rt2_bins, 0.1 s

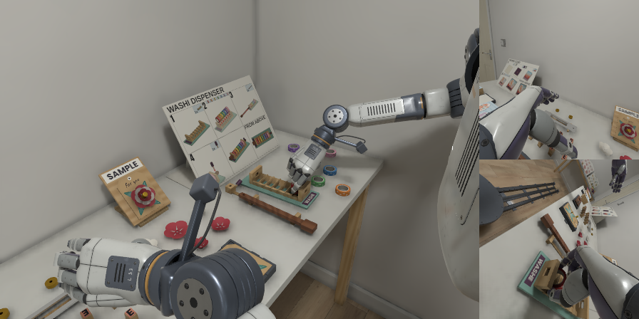R 418 -393 45, 33 -7 -94, 19 98 0, 26, tips 15 18 124, 15 74 125, 6 44 67, -10 42 59, -21 41 53. L 540 170 254, 61 -50 -61, -77 -57 -30, 96, tips 15 12 123, 21 -106 124, 4 -106 125, -13 -107 122, -28 -104 102. Base. Camera 221 396 597, 39 -78 -50, -90 -43 -3

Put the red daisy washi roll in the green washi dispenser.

0 127 128 127 130 140 127 228 128 129 128 128 127 128 128 128 128 128 128 128 128 128 128 128 128 128 128 128 128 0 128 128 128 128 128 128 128 128 128 128 128 128 128 128 128 128 128 128
